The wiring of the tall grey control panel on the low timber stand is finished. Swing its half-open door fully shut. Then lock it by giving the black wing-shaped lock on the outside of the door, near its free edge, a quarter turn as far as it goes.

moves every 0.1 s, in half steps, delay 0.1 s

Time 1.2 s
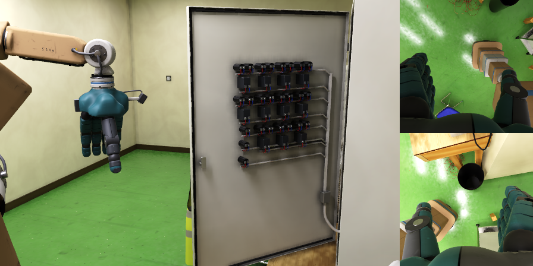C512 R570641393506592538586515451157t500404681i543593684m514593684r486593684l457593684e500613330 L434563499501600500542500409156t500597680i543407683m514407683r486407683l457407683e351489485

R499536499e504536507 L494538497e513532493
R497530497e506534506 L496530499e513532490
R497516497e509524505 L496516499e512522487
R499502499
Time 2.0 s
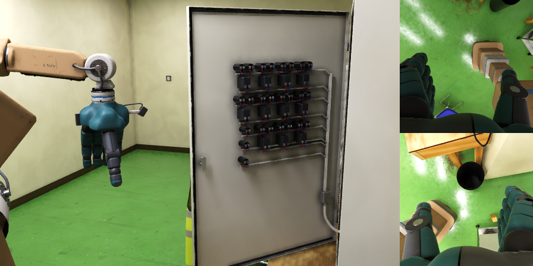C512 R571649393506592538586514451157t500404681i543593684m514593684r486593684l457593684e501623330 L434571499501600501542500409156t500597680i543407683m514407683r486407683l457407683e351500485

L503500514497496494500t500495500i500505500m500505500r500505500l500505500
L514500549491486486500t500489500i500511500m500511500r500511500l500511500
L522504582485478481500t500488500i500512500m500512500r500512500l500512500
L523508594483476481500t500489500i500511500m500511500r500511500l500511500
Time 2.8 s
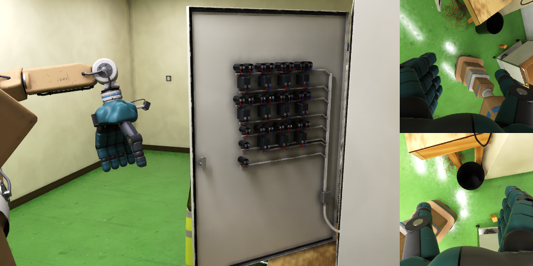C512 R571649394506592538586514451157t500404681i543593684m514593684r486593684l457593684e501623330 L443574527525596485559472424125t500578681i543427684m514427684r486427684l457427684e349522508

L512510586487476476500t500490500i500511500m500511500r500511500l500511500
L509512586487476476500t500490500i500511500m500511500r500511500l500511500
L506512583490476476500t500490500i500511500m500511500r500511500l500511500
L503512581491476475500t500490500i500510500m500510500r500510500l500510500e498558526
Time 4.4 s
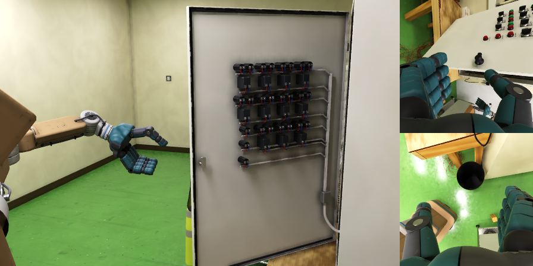C512 R570649393506592538586514451157t500404681i543593684m514593684r486593684l457593684e501623329 L454589594590543503543411485080t500554681i543449684m514449684r486449684l457449684e347563523

L588514529492474473500t500501500
L595512525492474473500t500500501
L597508520492472473500
L597508515492472473500
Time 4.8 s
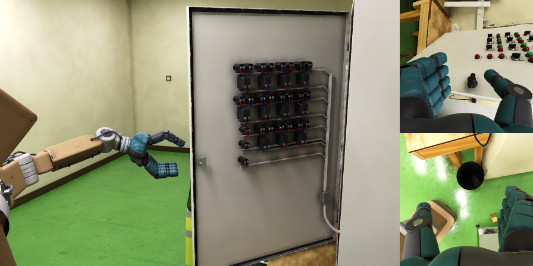C512 R571649393506592538586514451157t500404681i543593684m514593684r486593684l457593684e501623330 L473594602595527517527404498080t500555680i543449683m514449683r486449683l457449683e356583526

L578502508494478478500
L540498499497488489500
Lt500500499
L494490494
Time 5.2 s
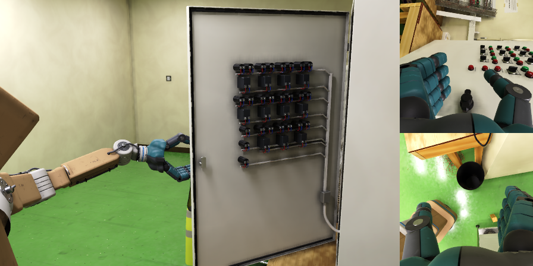C512 R571649393506592538586515451157t500404681i543593684m514593684r486593684l457593684e501623329 L487596605595516528515401505080t500554681i543449683m514449683r486449683l457449683e367595525

hold
L503496489
L511500471
L515502459
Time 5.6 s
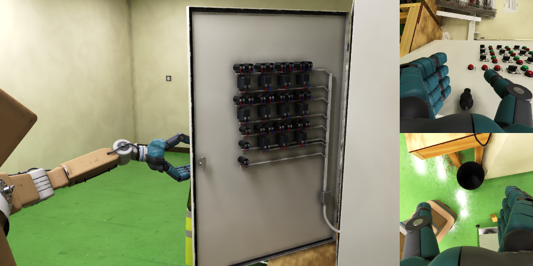C512 R571649393506592538586515451157t500404681i543593684m514593684r486593684l457593684e501623329 L487596604594516529515401505080t500554680i543449683m514449683r486449683l457449683e367595525

L516502454
L516500454
L517498453501502499500
L524496449500504497500
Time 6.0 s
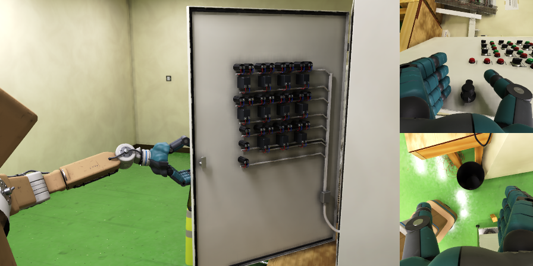C512 R571649393506592538586515451157t500404681i543593684m514593684r486593684l457593684e501623329 L491597595594516529515401504080t500554680i543449683m514449683r486449683l457449683e364597524

L530496443499506499500
L533496437500506500500
L539494430501506499500
L546496423500506497500
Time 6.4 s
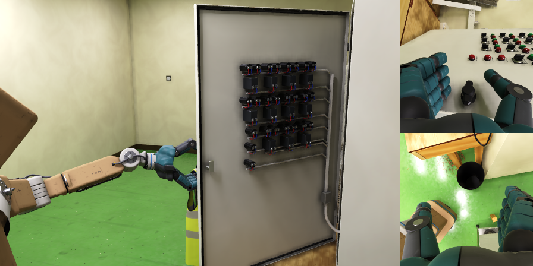C512 R571649393506592538586515451157t500404681i543593684m514593684r486593684l457593684e501623329 L498597583596515526515401503080t500554680i543449683m514449683r486449683l457449683e364600523

L555494417500506497500
L560494414500508497500
L565494412500508497500
L565496415499508499500
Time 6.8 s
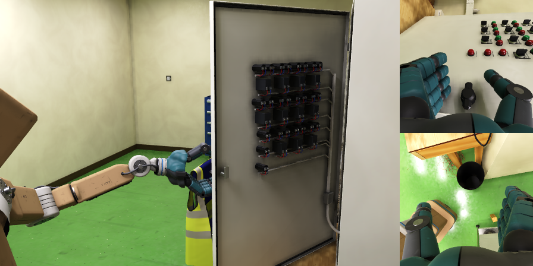C512 R571649393506592538586514451157t500404681i543593684m514593684r486593684l457593684e501623329 L511597566597513521513401502080t500554680i543449683m514449683r486449683l457449683e371609521

L566494416499508499500
L568494421500508497500
L570494421500508497500
L572496422501508499500
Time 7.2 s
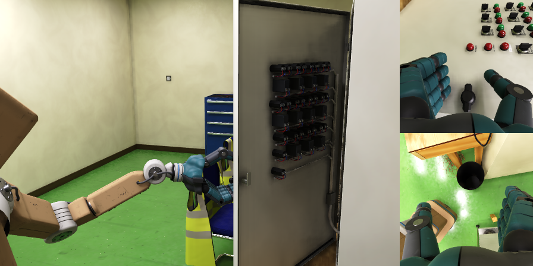C512 R571649393506592538586514451157t500404681i543593684m514593684r486593684l457593684e501623330 L526597549598512515512401502080t500554680i543449683m514449683r486449683l457449683e386619515

L572494425500508497500
L572496431500508497500
L571496435499508499500
L565494441499506499500
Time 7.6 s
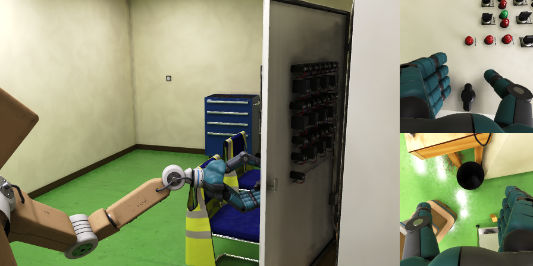C512 R571649393506592538586514451157t500404681i543593684m514593684r486593684l457593684e501623330 L543597534599510510510401501080t500554680i543449683m514449683r486449683l457449683e403626506

L560494446500506500500
L556496454501504499500
L551496458500504497500
L547496462499504499500
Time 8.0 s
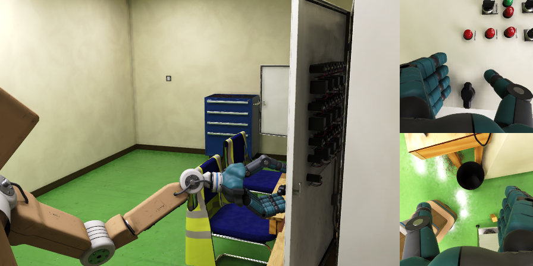C512 R571649393506592538586514451157t500404681i543593684m514593684r486593684l457593684e501623329 L557597523599509506509400500080t500554680i543449683m514449683r486449683l457449683e418627497

L543496467500504500500
L539496471500504500500
L536496474
L533496477499502499500
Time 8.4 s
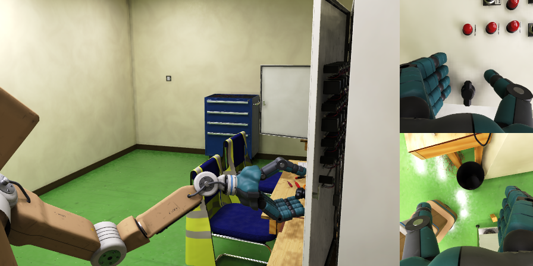C512 R571649393506592538586515451157t500404681i543593684m514593684r486593684l457593684e501623329 L567597516600509503509400500080t500554680i543449683m514449683r486449683l457449683e427625492

L531496480499502499500
L528496480501502499500
L525494482501502499500
L518496487
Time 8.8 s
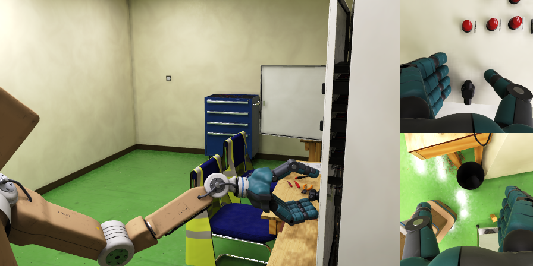C512 R571649393506592538586515451157t500404681i543593684m514593684r486593684l457593684e501623329 L574597512600508501508400499080t500554680i543449683m514449683r486449683l457449683e433623488

L507496493
hold
hold
hold
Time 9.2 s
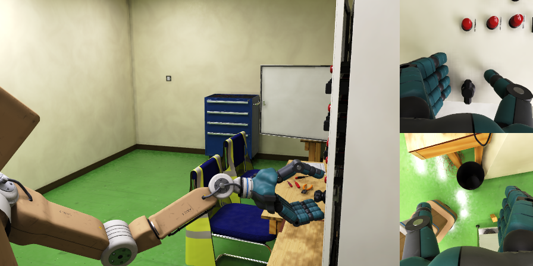C512 R571649393506592538586515451157t500404681i543593684m514593684r486593684l457593684e501623329 L576597511600508500508400500080t500554680i543449683m514449683r486449683l457449683e436622486

hold
hold
L494492500
L493492499
hold
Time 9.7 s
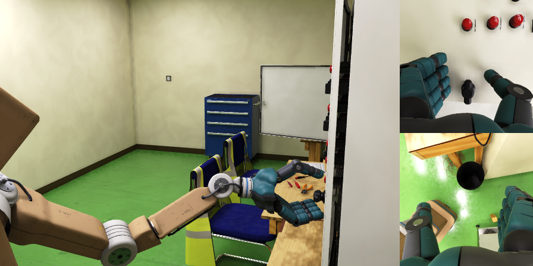C512 R571649393506592538586515451157t500404681i543593684m514593684r486593684l457593684e501623329 L576597511600508500508400500080t500554680i543449683m514449683r486449683l457449683e436622487

hold
hold
L497496497t500494500i500506500m500506500r500506500l500506500
L501496496t500489500i500511500m500511500r500511500l500511500
L507494496t500488500i500512500m500512500r500512500l500512500
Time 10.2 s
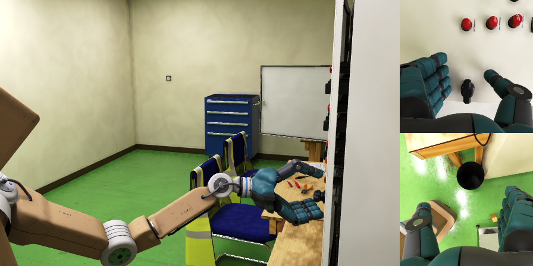C512 R571649393506592538586515451157t500404681i543593684m514593684r486593684l457593684e501623329 L576597511600508501508400500076t500553680i543451683m514451683r486451683l457451683e435622487

L508494494t500488500i500512500m500512500r500512500l500512500
L508494494t500496500i500501500m500501500r500501500l500501500
L507496493t500488498i500505499m500505499r500505499l500505499
L507494493t500478495i500509498m500509498r500509498l500509498
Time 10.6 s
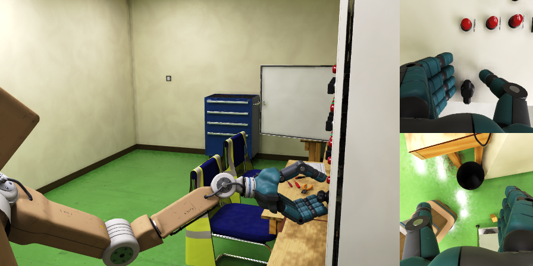C512 R571649393506592538586515451157t500404681i543593684m514593684r486593684l457593684e501623329 L578596510600508500508400499056t500543680i543461684m514461684r486461684l457461684e437620486

L508496494t500474493i500512498m500512498r500512498l500512498
L507496496i500510498m500510498r500510498l500510498
L506496494t500510503i500497501m500497501r500497501l500496501
L506496494l500492502
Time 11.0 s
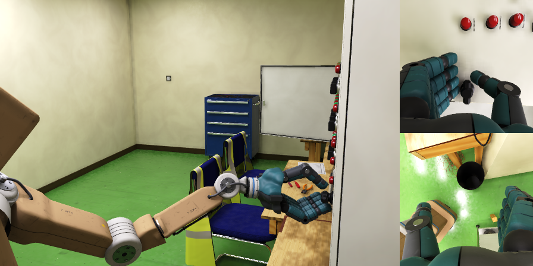C512 R571649393506592538586515451157t500404681i543593684m514593684r486593684l457593684e501623329 L581597509600508500508400499023t500521675i543472681m514472681r486472681l457472681e439619485

L508496494i500493502m500493502r500493502l500490503
L496500499l500492502
Ll500492502
L497500500l500496501
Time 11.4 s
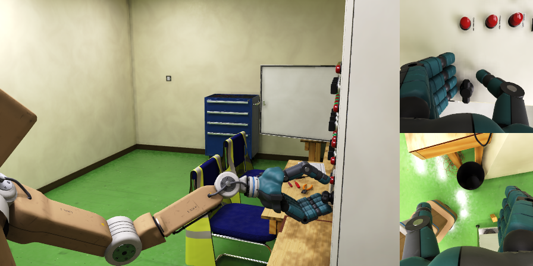C512 R571649393506592538586515451157t500404681i543593684m514593684r486593684l457593684e501623330 L580597509600508500508400500046t500537680i543465683m514465683r486465683l457465683e440618485

Ll500499500
L497494497
hold
L494496492499506499500
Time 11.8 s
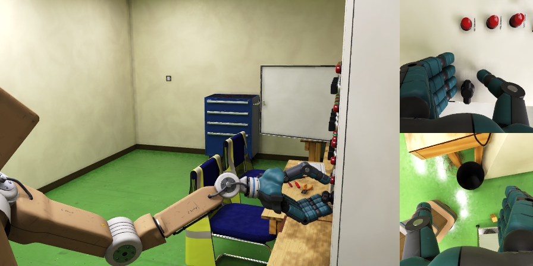C512 R571649393506592538586515451157t500404681i543593684m514593684r486593684l457593684e501623329 L581597509600508500508400499048t500538680i543464683m514464683r486464683l457464683e439619485

L490496479498518496500
L487498471498524493500
L485498466498526493500
L488498466500528494500l500501500
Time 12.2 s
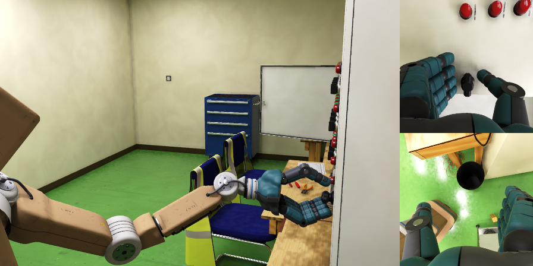C512 R571649393506592538586515451157t500404681i543593684m514593684r486593684l457593684e501623329 L580597504599505487505400500048t500538680i543464683m514464683r486464683l457464683e438619486

L492496465500528494500
L495496473500520494500
L495496487500510497500
hold
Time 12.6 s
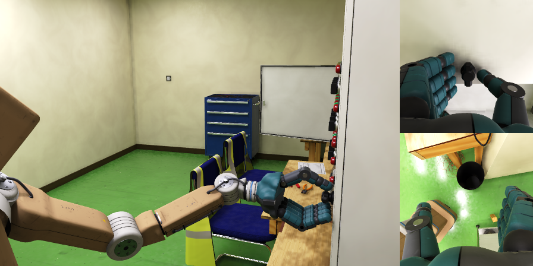C512 R571649393506592538586515451157t500404681i543593684m514593684r486593684l457593684e501623329 L579597498596502471502400499048t500538680i543464683m514464683r486464683l457464683e439616488

L493494499
hold
Lt500495500i500505500m500505500r500505500l500505500
L497496497t500489500i500511500m500511500r500511500l500511500
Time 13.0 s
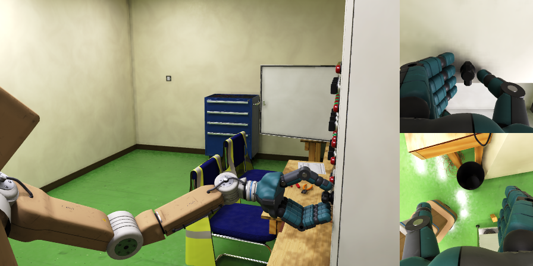C512 R571649393506592538586515451157t500404681i543593684m514593684r486593684l457593684e501623329 L579597498596502471502400499048t500538680i543465683m514465683r486465683l457465683e439616488

L498496496t500488500i500512500m500512500r500512500l500512500
Lt500488500i500512500m500512500r500512500l500512500
Lt500495500i500507500m500507500r500507500l500507500
L496498499t500496498i500500499m500500499r500500499l500500499
